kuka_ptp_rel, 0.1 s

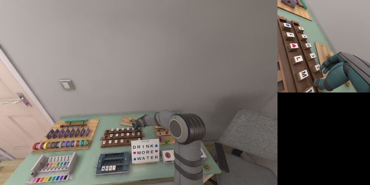R joints 14 29 29 113 -25 7 6, 513 134 70, -2 0 -100, 90 43 -1, 26, tips 13 20 105, 18 59 106, 3 58 106. Torso joints 510. Base. Camera 29 151 724, 84 -8 -53, -9 -100 0

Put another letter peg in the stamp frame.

PTP_REL {A1 -8.77, A2 1.57, A3 -9.14, A4 -0.78, A5 -2.46, A6 0.05, A7 10.18}
